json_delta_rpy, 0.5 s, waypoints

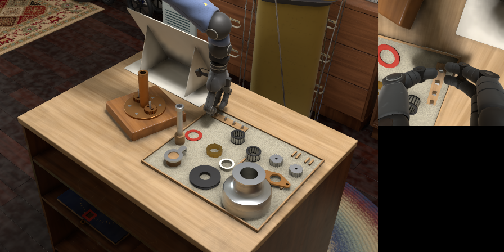R 583 -232 36, 1 -2 -100, -96 28 -2, 13, tips 0 -18 158, 15 17 160, -15 17 160. Base. Camera 2101 -10 1175, -77 -16 -62, -21 98 0

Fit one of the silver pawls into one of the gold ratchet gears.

{"arm": {"position": {"x": 0.0, "y": 0.0, "z": -18.0}, "rotation": {"roll": 0.0, "pitch": -0.1, "yaw": 0.0}, "grip": 0.09, "thumb": {"thumb_x": 0.0, "thumb_y": -0.2, "thumb_z": 0.2}, "index": {"index_x": 0.0, "index_y": -0.2, "index_z": 0.5}, "middle": {"middle_x": 0.0, "middle_y": 0.3, "middle_z": 0.2}}, "base": {"forward": 0.2, "left": 0.2, "turn_left": 0.0}}
